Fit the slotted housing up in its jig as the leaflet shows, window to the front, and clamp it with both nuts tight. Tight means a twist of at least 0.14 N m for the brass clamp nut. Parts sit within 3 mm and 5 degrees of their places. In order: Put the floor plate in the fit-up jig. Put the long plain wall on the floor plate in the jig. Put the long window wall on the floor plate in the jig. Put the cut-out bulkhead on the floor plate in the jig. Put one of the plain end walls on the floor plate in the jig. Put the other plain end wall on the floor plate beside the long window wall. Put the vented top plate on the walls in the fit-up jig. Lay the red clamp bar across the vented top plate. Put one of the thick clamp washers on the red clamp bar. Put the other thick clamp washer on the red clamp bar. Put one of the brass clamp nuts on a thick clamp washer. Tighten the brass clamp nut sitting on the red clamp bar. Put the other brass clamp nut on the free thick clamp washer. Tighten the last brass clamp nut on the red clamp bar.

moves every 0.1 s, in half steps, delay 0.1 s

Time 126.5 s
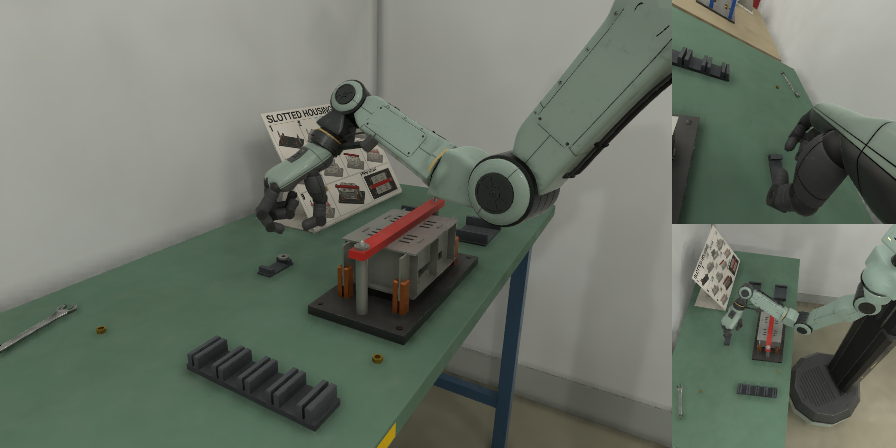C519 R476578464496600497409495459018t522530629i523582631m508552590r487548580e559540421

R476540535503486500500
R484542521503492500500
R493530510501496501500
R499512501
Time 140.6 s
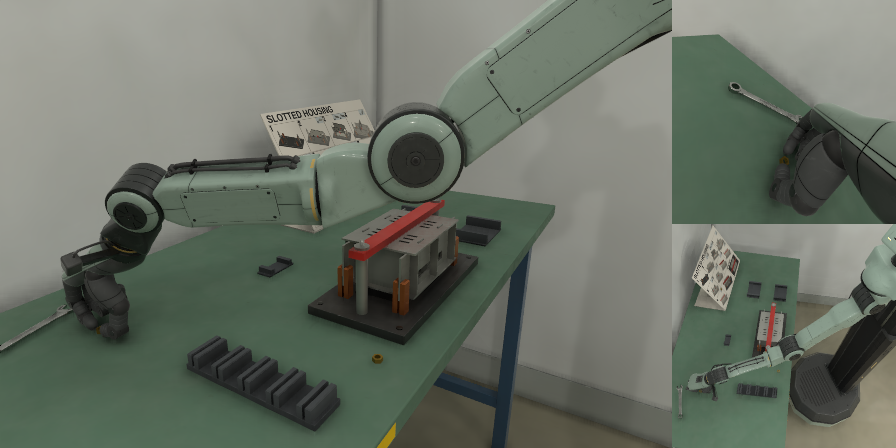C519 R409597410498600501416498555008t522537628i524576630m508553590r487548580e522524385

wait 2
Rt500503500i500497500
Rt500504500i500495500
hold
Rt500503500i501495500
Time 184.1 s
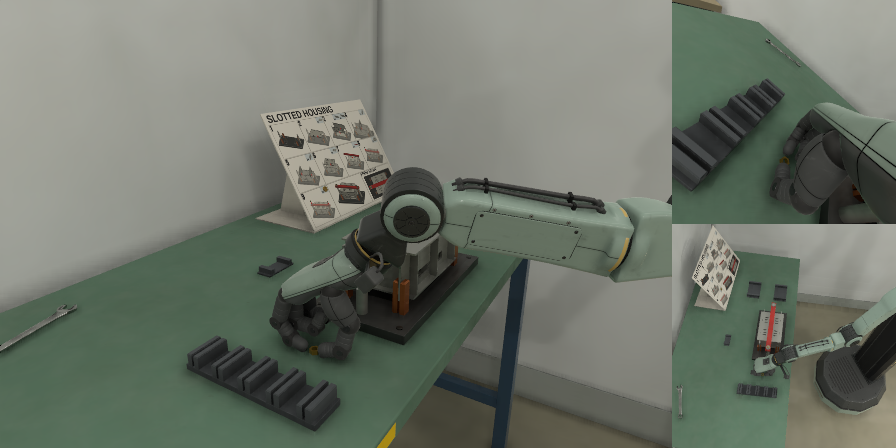C519 R491597395498600501411498545003t522540629i524572630m508552590r487548579e606544376

Rt500502500i500496500
Rt500502500i500495500
Rt500499499i500499499
R500502500t500501498i500498498m500500497r500500497
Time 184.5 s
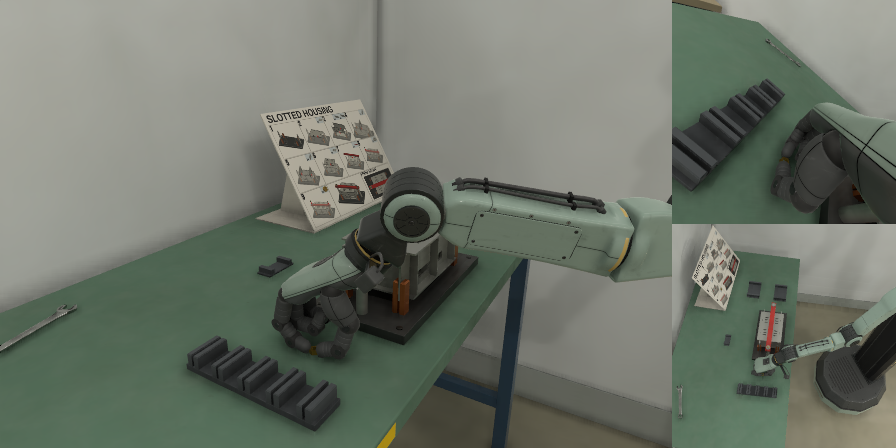C519 R491597395498600501411498545001t522540629i524568631m508552590r487548579e606544376

Rt500502498m500499496r500500496
Rt500504499i500497499m500500496
Rm500500496r500500497
Rm500500496r500500497
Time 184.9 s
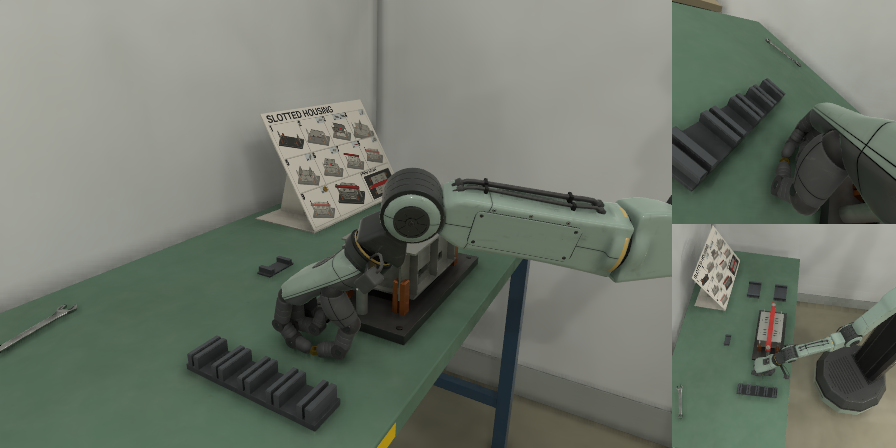C519 R491597395498600501411498545000t522541628i524568630m508552585r487548575e606544376

Rm500500496r500500497
R500500500m500500496r500501497
R500496500
R500484503i501496499m500501498r500501498
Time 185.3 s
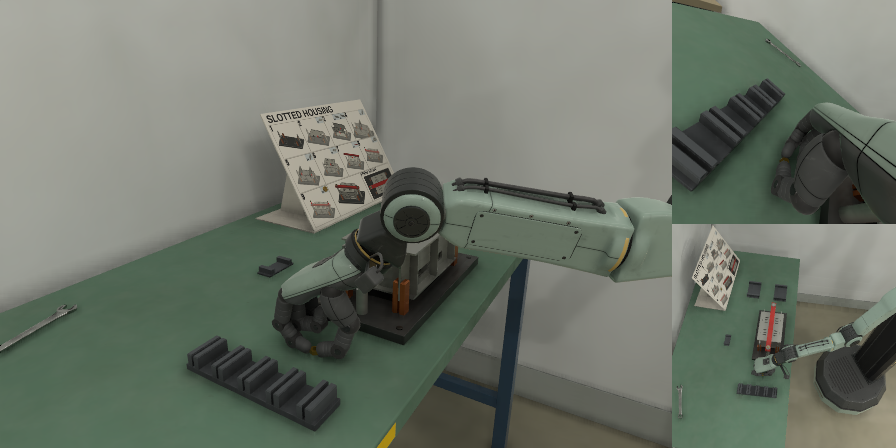C519 R491597395498600501411498545000t522541628i524568630m508552580r487549571e606544376

R500466506500498500500
R501444516500494500500t501504499m500501499r500501498
R501424530500490500500
R501412544500488500500
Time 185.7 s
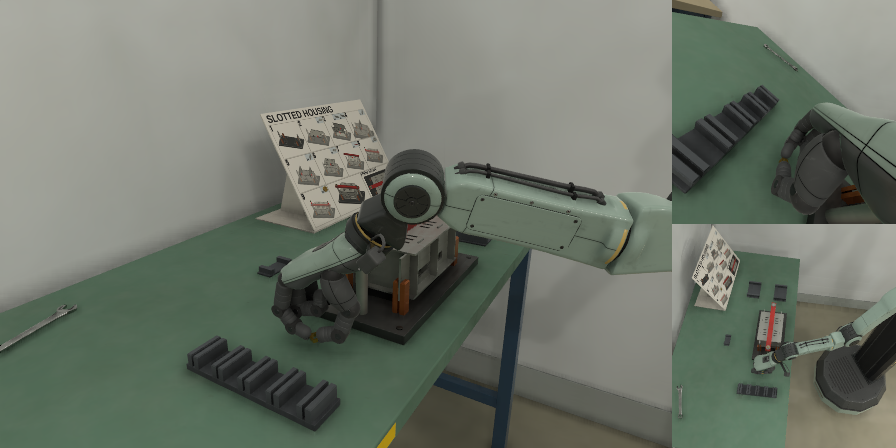C519 R491585399498600501409498541000t522541629i525568631m508553578r487550569e605544378

R501408552500486500500
R503408557500484500500
R504410558500482500500
R510416561500482500500
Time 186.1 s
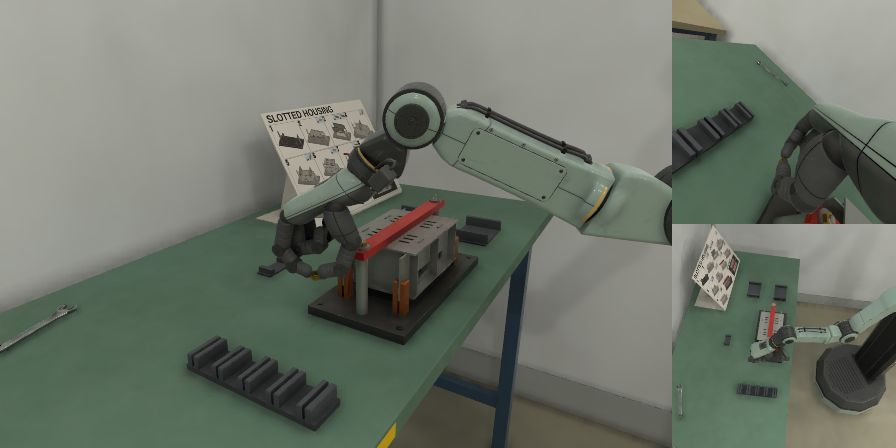C519 R491568409497600501405497531000t522541629i525568631m508553578r487551569e601540385

R520424568499482499500
R534436576499480499500
R547450581500480500500
R558470581500480500500
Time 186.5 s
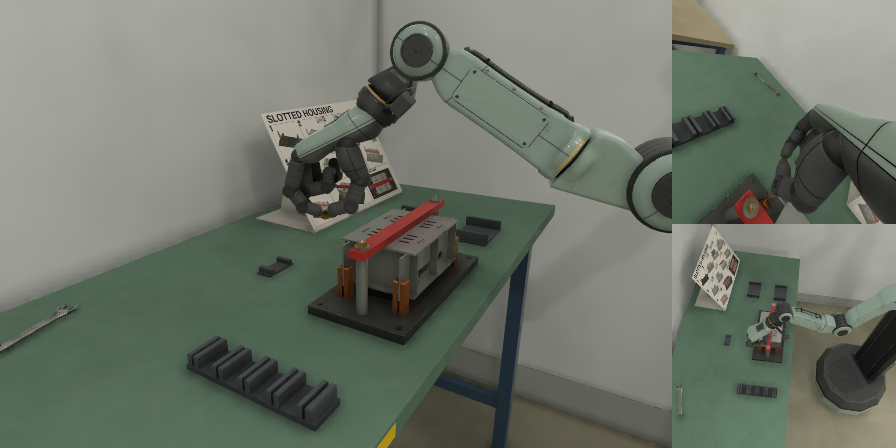C519 R497552424497600500402497517000t522541629i525568631m508553578r487551569e600536396

R565484579499480499500
R569498578499482499500
R574508576500484500500
R576516573500484500500
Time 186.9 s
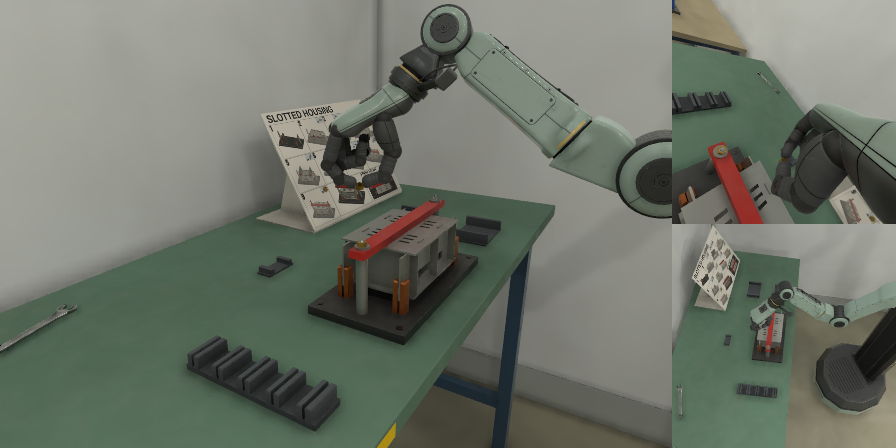C519 R512549442496600500400496502000t522541629i525568631m508553578r487551569e607537406

R576518573499484499500
R575516572499484499500
R575518572500484497500
R574520571501484499500
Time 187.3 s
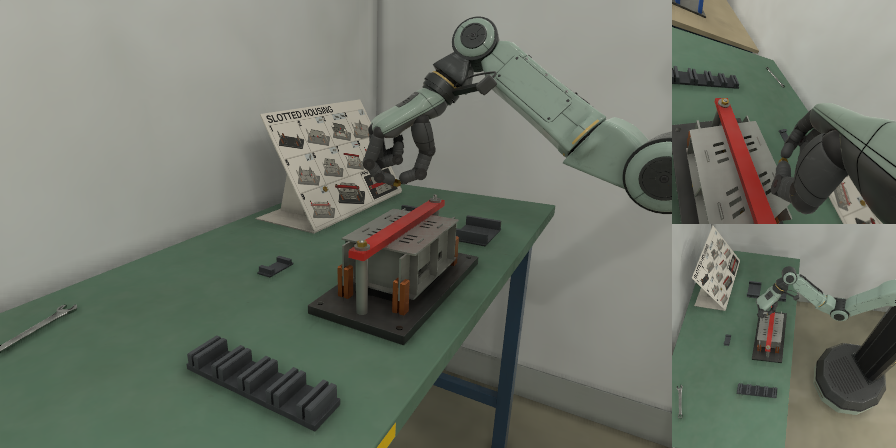C519 R529553458496600499401496490000t522541629i525568631m508553578r487551569e616538415

R572518569500484500500
R561522558500488500500
R544526541500492500500
R524522521500496497500
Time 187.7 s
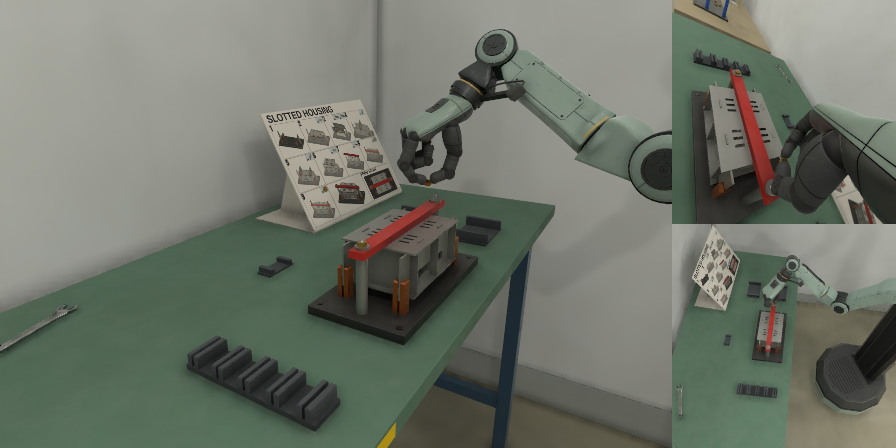C519 R543558471496600499402496479000t522541629i525568631m508553578r487551569e622537421

R508510508
hold
hold
R500506497
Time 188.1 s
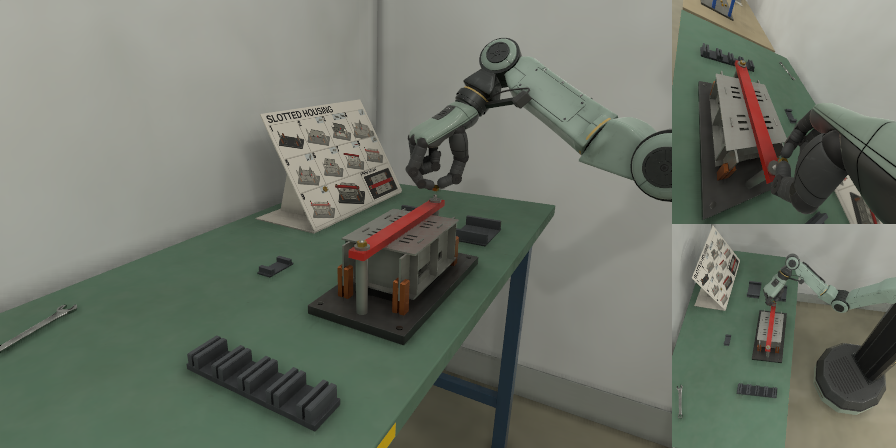C519 R545560473497600499402497478000t522541629i525568631m508553578r487551569e622537422

R501514496
hold
R499504499
R500502500
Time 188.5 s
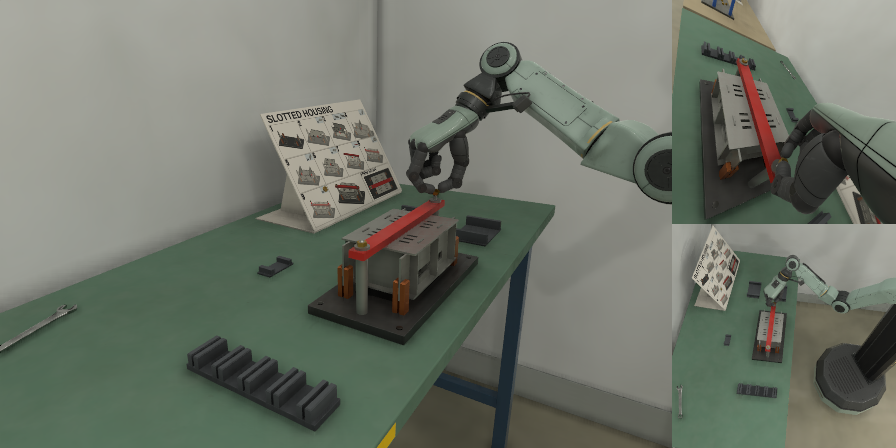C519 R545562473497600499402497478000t522541629i525568631m508553578r487551569e623538421

R500506500
R500508500
R500508500500502500500
R500506500500514500500
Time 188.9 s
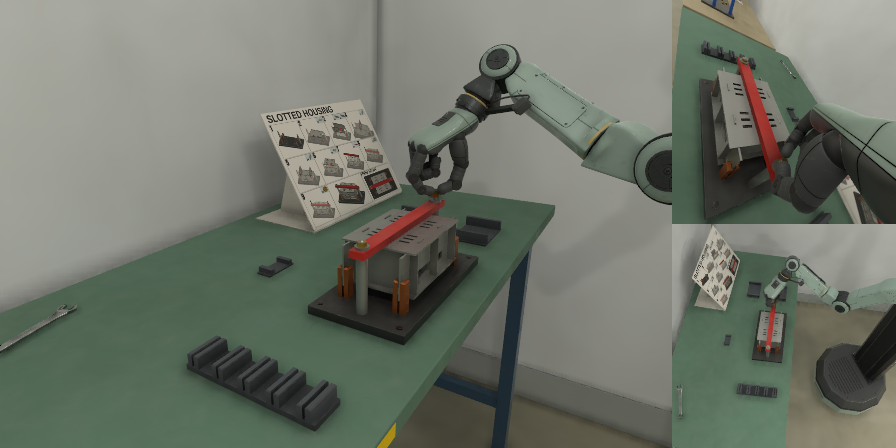C519 R545563473497600499402497478000t522541629i525568631m508553578r487551569e623538420

R500502500500528500500
R500502500501536501500
R500502500501538501500
R501502499500536500500
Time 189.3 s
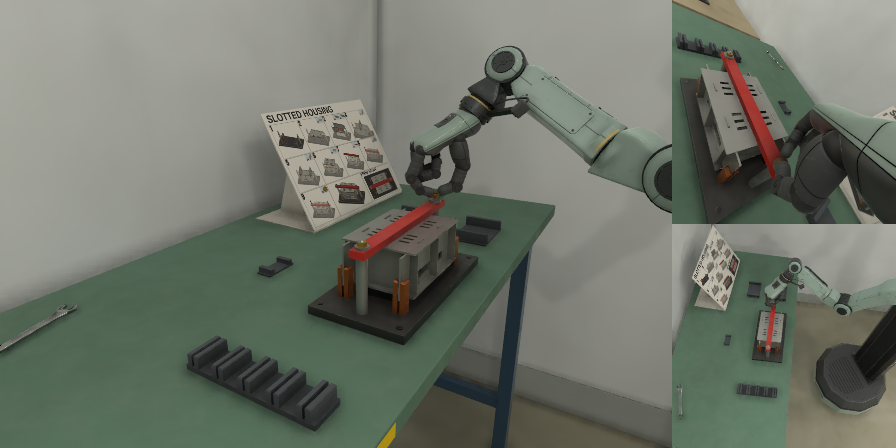C519 R545563473496600500400496500000t522541629i525568631m508553578r487551569e626542415

R500502500500534500500
R500502500500522500500
hold
hold
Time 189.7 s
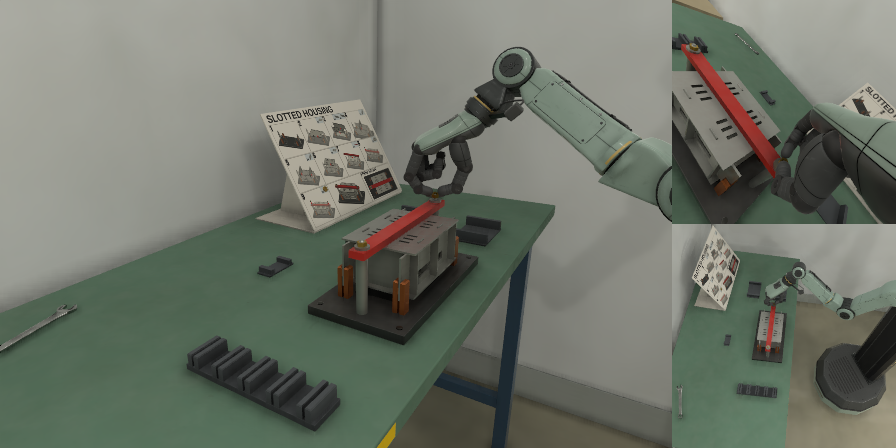C519 R545563473496600501402496520000t522541629i525568631m508553578r487551569e627545412

R499502501493498499500
R499502501484500499500
R500504503482500499500
R500502503482500499500
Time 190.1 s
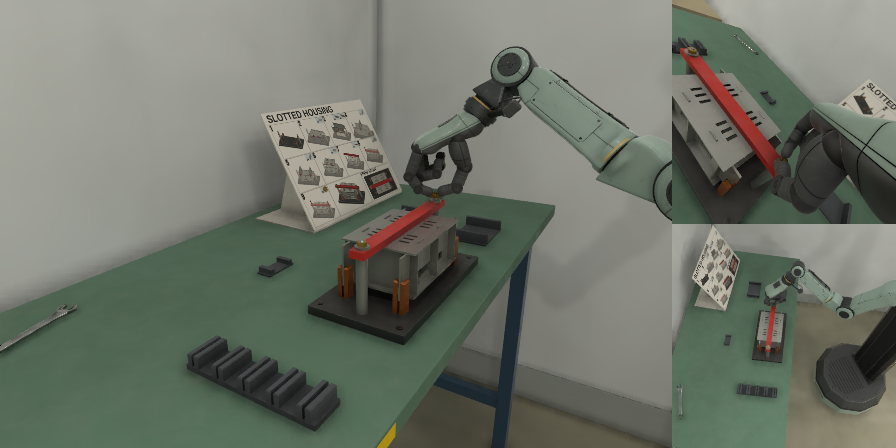C519 R545563473497600492402499520000t522541629i525568631m508553578r487551569e625542415

R499502501482500499500
R499502501483502500500t501503499i500496497
R500502500490510501500
R500502500497522500500
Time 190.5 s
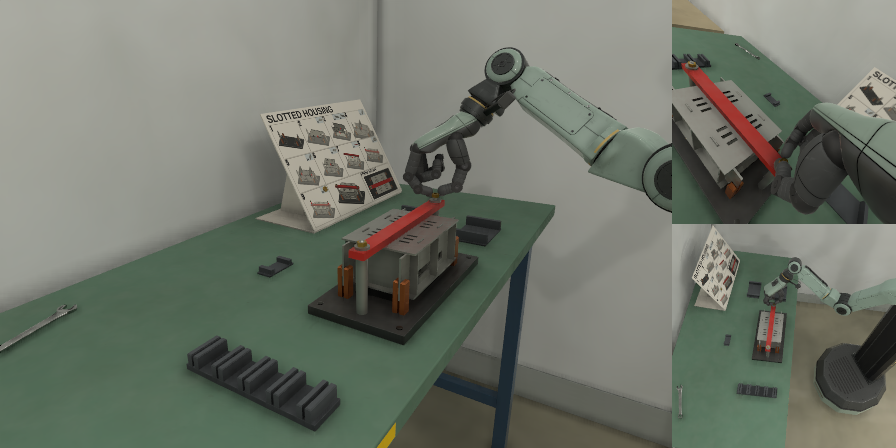C519 R545563473497598480402501522001t522541629i524568631m508553578r487551569e625540418

R501502499500526500500
R501502499500526500500
R500500500500516500500
hold
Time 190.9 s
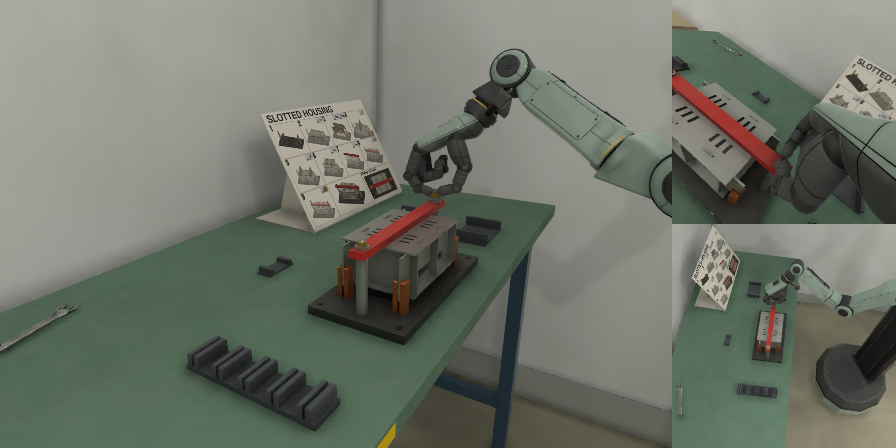C519 R545564473493598481408502539001t522541629i524568630m508553578r487551569e626543414

hold
Rt500502500i500498499
Rt499500500i500499500
Rt500499500i500501500
hold
R500502500t500498500i500502500
Rt500498500
Rt500497500i499502500
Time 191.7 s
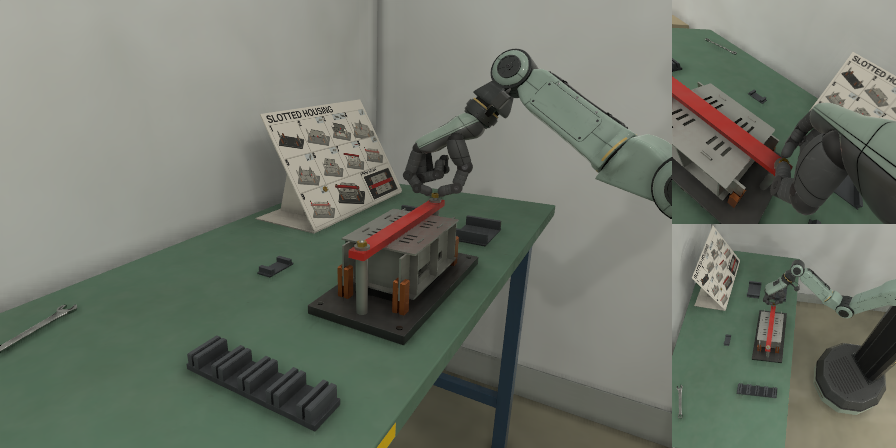C519 R545564473493598481408501539003t522539629i524570631m508553578r487551569e626543414

Rt500499500i499503500m500499503r500499503
Rt500501500m500499507r500499506
Ri500502500m500500507r500498507
R500498497507498499500m500500507r500499506
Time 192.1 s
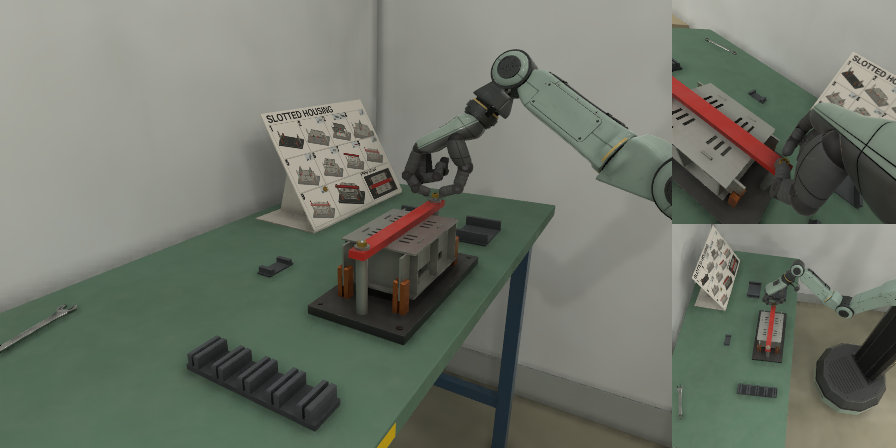C519 R545564473493598481408501539005t522539629i524573631m508552584r487549574e626543414

R500498497518492499500m500500503r500499505
R500500497525488497500m500500503r500500503
R501500496527486496500
R500500497521490499500
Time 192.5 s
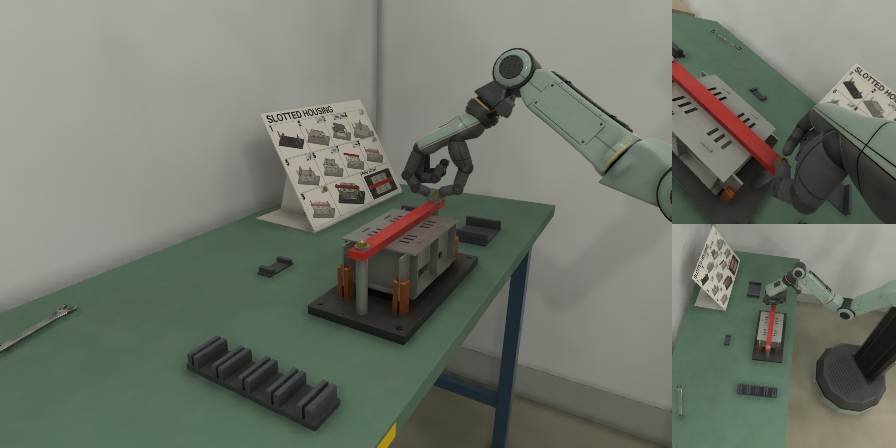C519 R546564473496600497405497532005t522539629i524573631m508552589r487548579e627545411

hold
hold
hold
R489504503t500501500i500499500
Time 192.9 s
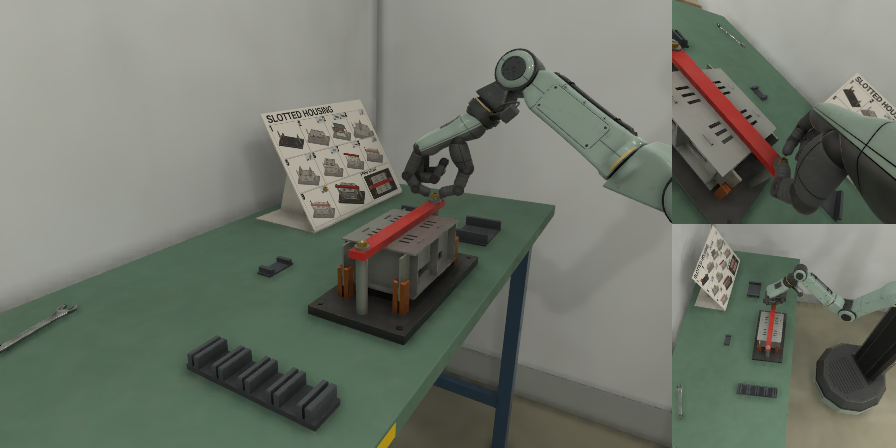C519 R545564474496600501405496530005t522539629i524573631m508552589r487548579e627546409

R480508503
R489506483
R503506469t501505499
R520506486t501505499
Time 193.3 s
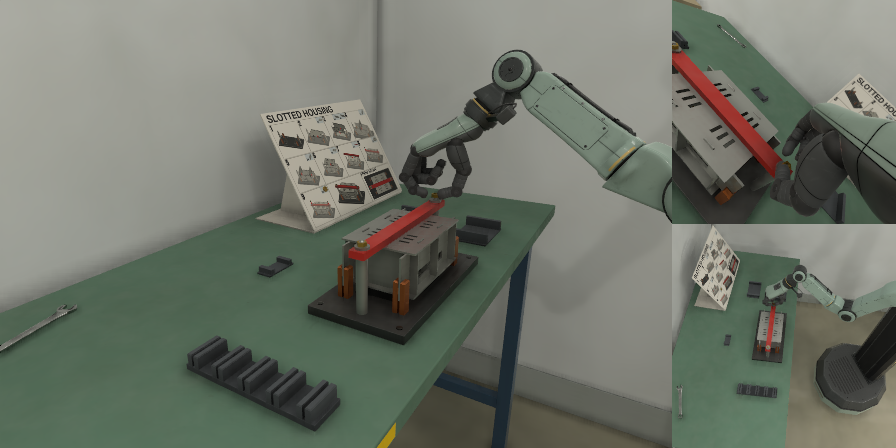C519 R545565470496600501405496530003t522540629i524573631m508553589r487548579e627547407

R531500517t501502500
R520498540t500499500
R497500545t500499500
R479500521
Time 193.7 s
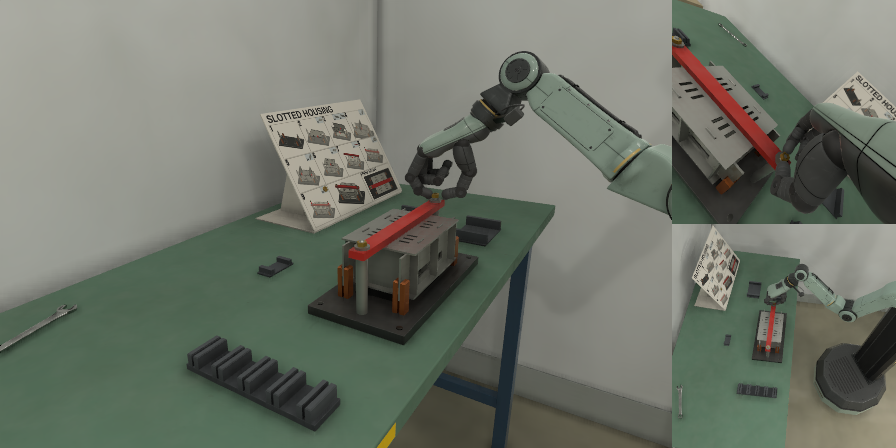C519 R547565477496600501405496530003t522540629i524573631m508553589r487548579e628545411

R469500483
R483498458
R501498451
R517500477t505505499
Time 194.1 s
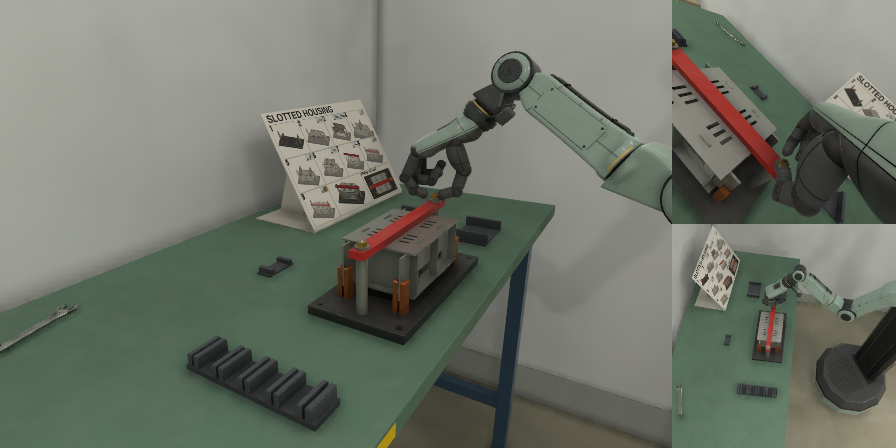C519 R545565471496600501405496530005t521538629i524573631m508553589r487548579e627547408

R530502516501500499500t502502500
R518502541t500501500
R497502545t499500500
R479500518
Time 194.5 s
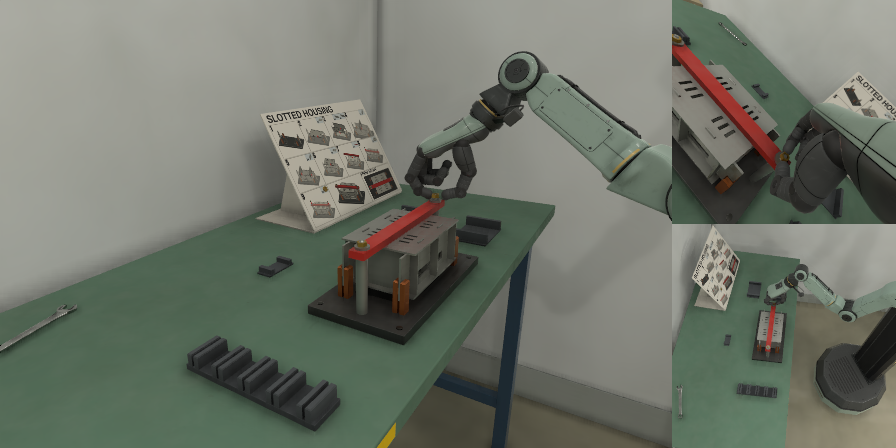C519 R547565476496600502405496530003t523541629i524573631m508553589r487548579e628546411

R469498483
R482498459
R501498451
R518500476t505505498
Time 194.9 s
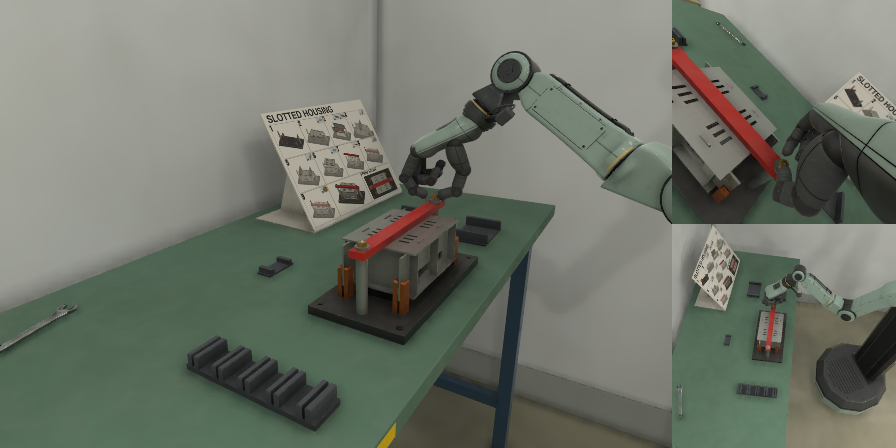C519 R545565471496600502405496530005t521538630i524573631m508553589r487548579e627547408

R530502516
R518502541
R497502545
R480500520t499499501
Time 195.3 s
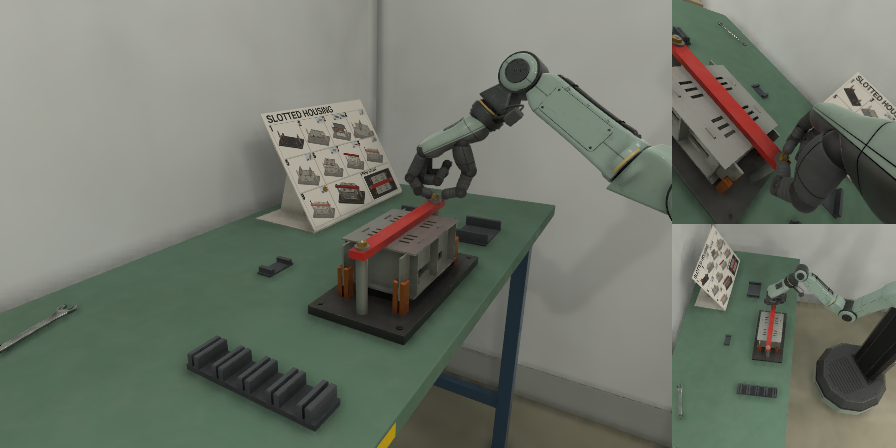C519 R547565476497600502405496530003t523541628i524573631m508553589r487548579e628546411

R469498483
R482498459
R501500451t503502499
R518500476t505505498
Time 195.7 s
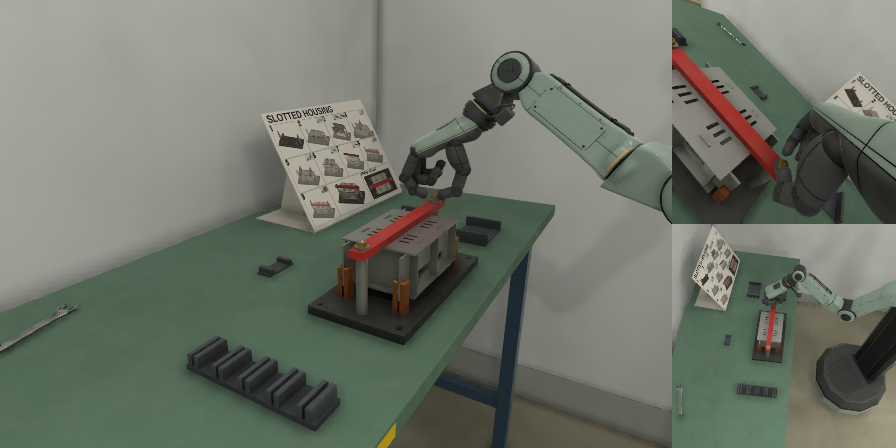C519 R544565471496600502405496530006t521538630i524573631m508553589r487548579e627547408

R530500516
R518500541t500501500
R499502547
R480502520
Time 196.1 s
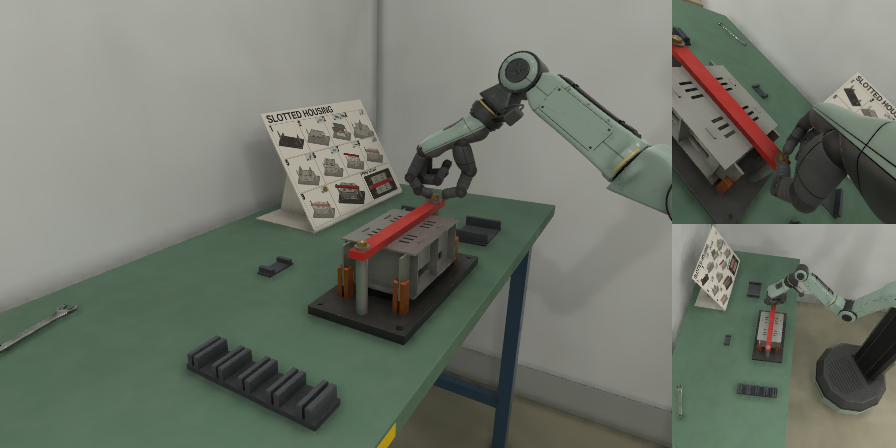C519 R547565476496600502405496530003t522540629i524573631m508553589r487548579e628546411

R470500484
R482498459
R501498451
R518500476t505505499
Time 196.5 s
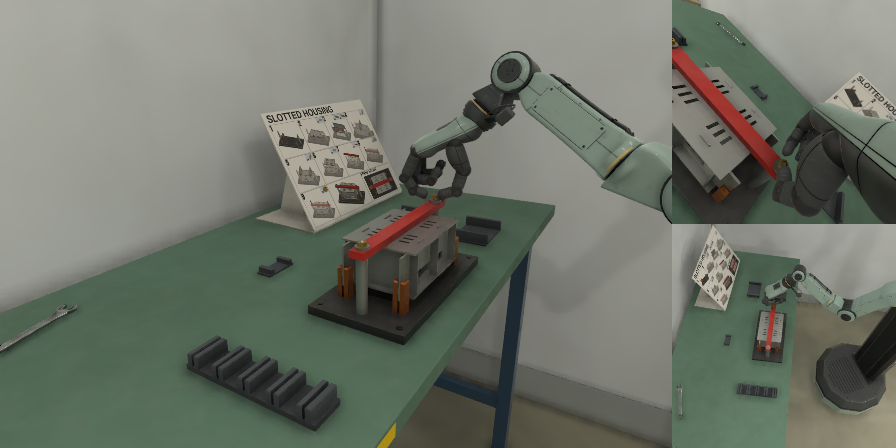C519 R545565470496600502405496530004t522539629i524573631m508553589r487548579e627547408

R530502516t502502499
R517502540
R499502547
R480500520t499500500
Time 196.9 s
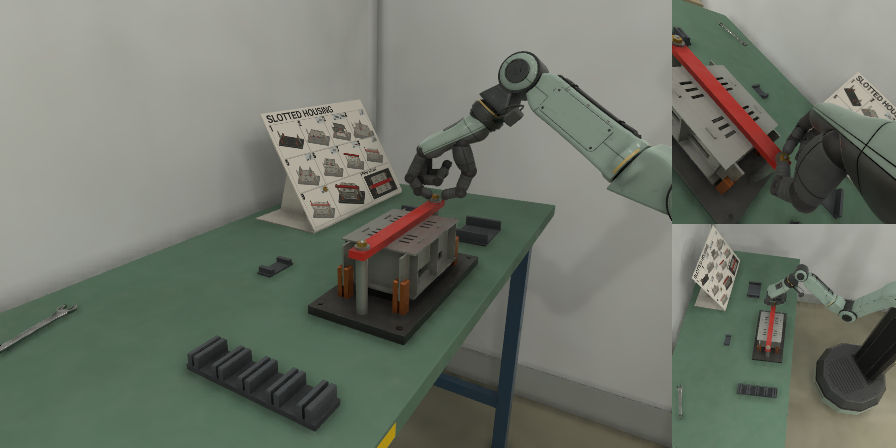C519 R547565476497600502405496530003t523541628i524573631m508553589r487548579e628546411

R470498484
R482498459
R500498452t503502500
R518502476t505504499
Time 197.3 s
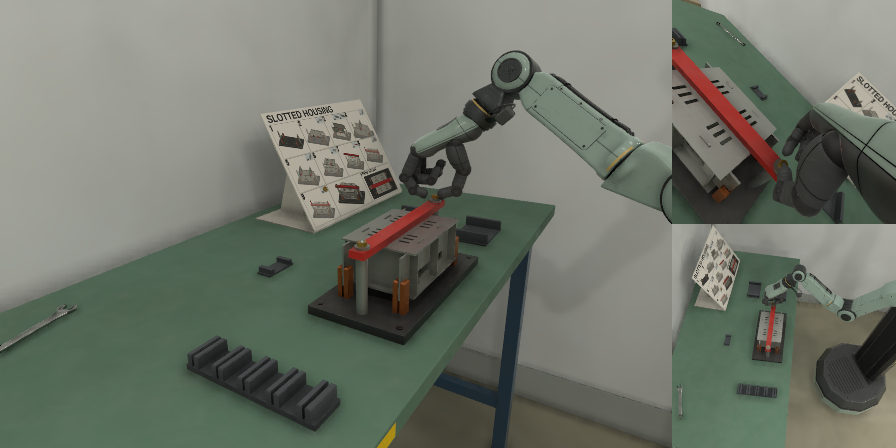C519 R545564471496600502405496530005t521539629i524573631m508553589r487548579e627547408

R530502516
R518502541
R499502547t499500500
R479500518
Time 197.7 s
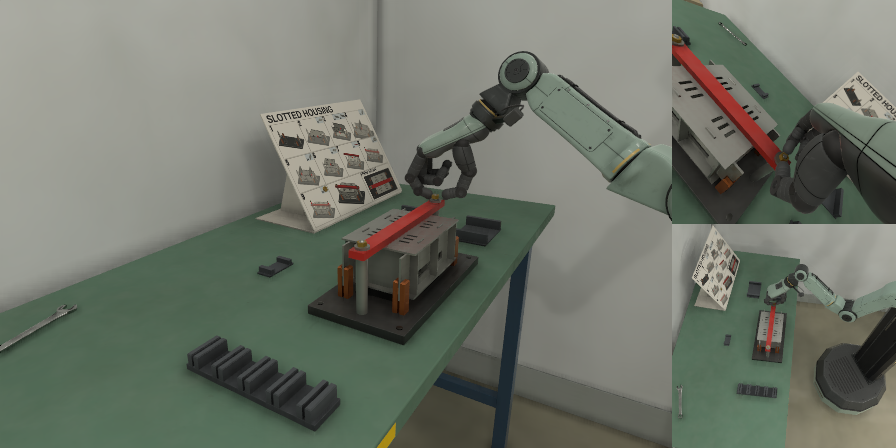C519 R547565476496600502405496530003t523540629i524573631m508553589r487548579e628546411

R469498483
R482498459
R501500451t503502500
R518502476t506504499
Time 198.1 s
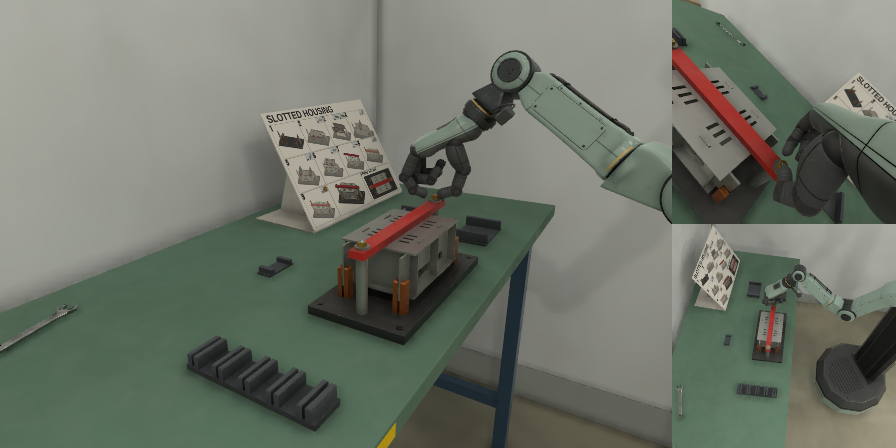C519 R545565471496600502405496530005t521539629i524573631m508553589r487548579e627547408

R530502516t502502500
R518500541
R501502547
R492500517
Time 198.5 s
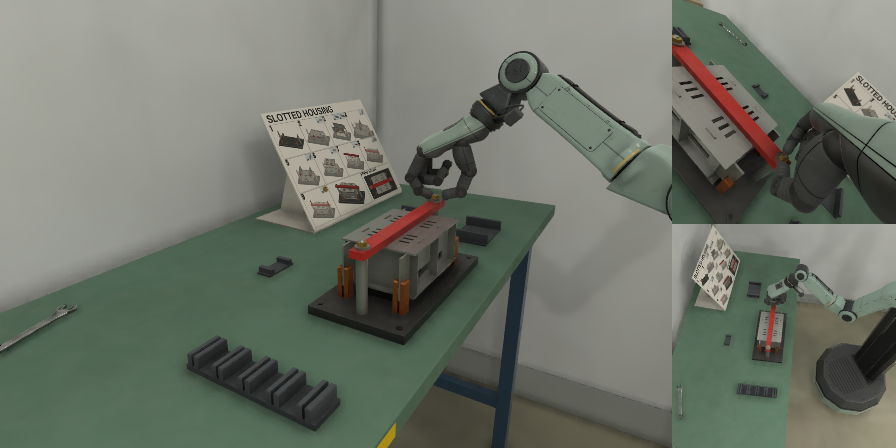C519 R547565476496600502405496530003t523540629i524573631m508553589r487548579e628546411

R490498482
R491498475
R496500487
hold
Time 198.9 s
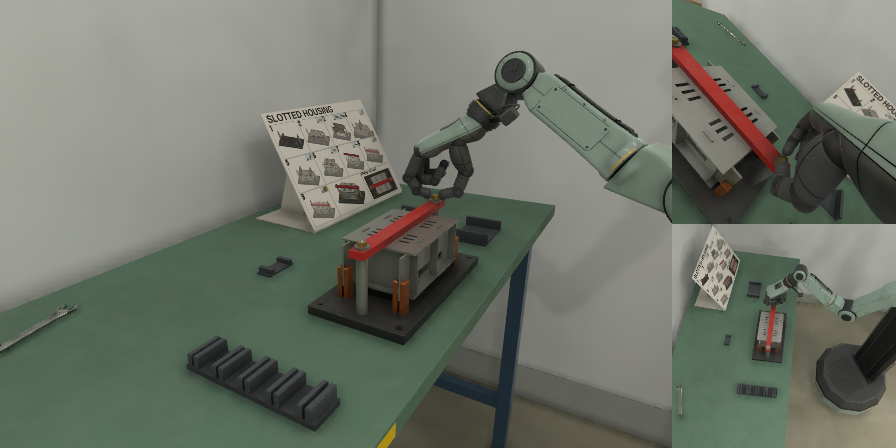C519 R546565473497600502405496530003t523540629i524573631m508553589r487548579e628546409

hold
hold
hold
hold
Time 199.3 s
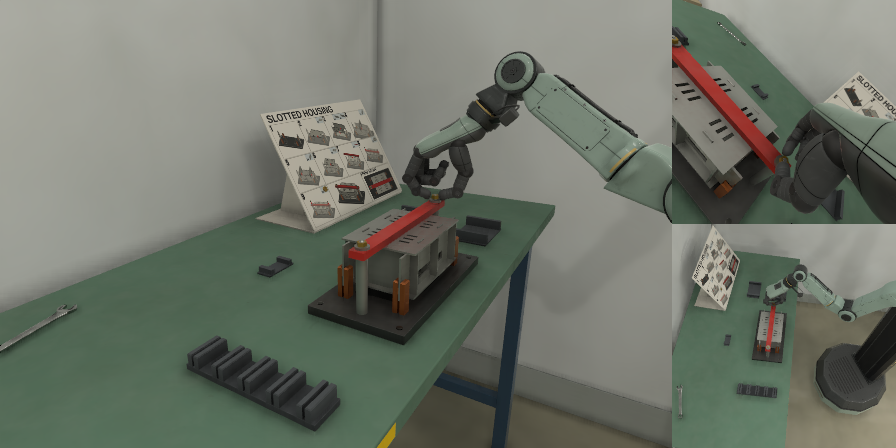C519 R546565473496600502405496530003t523540629i524573631m508553589r487548579e628546409

R499498499t499500499
hold
hold
hold
R489500503
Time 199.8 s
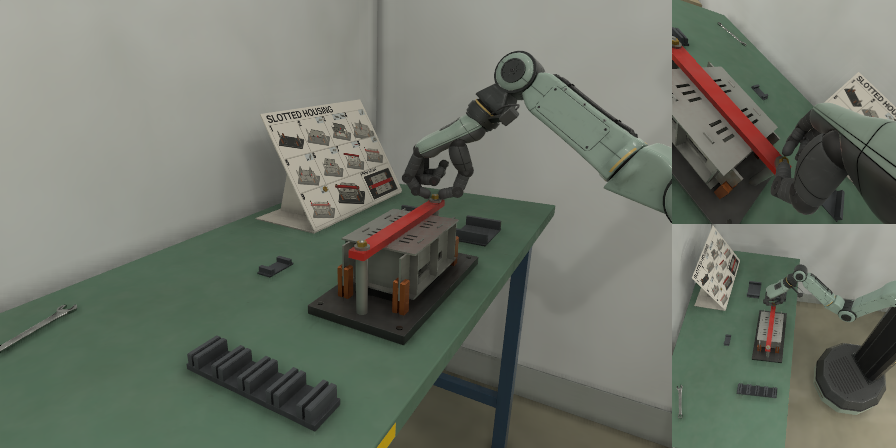C519 R546565473496600502405496530003t522540628i524573631m508553589r487548579e627546409

R479500504
R489500486t501502500
R503504469t501505499
R520506486t502505499
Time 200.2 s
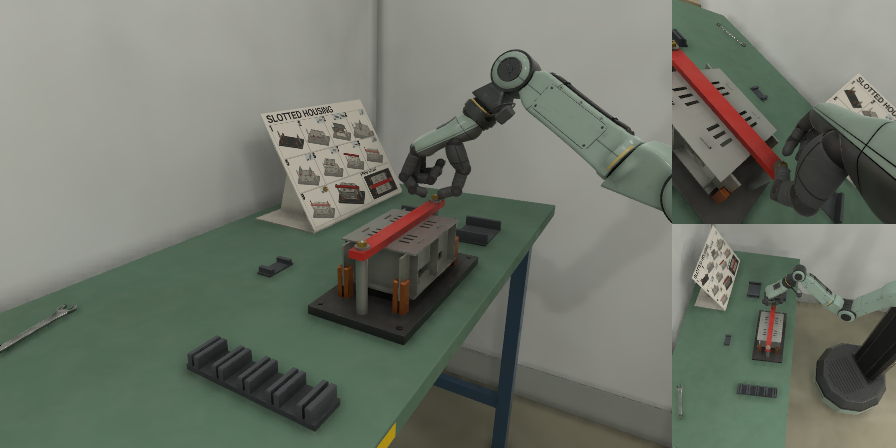C519 R544564472496600502405496530006t522538629i524573631m508553589r487548579e627547407

R533500516
R520498540t500500499
R499500547t500499500
R479502521
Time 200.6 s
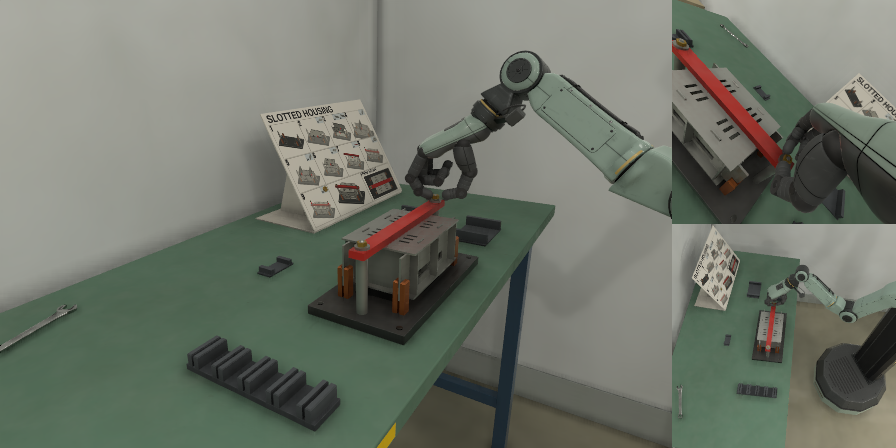C519 R547565475496600502405496530003t523541628i524574631m508553589r487548579e628546411

R469500486
R482498459
R501498451
R518502476t504505499
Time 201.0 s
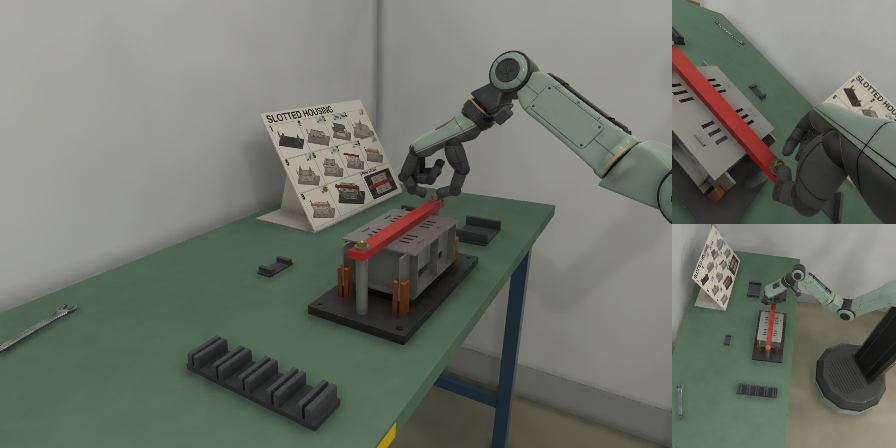C519 R544564472496600501405496530006t520537630i524573631m508553589r487548579e627547408

R530502516
R518500541t500501500
R499502547t500499500
R479500518
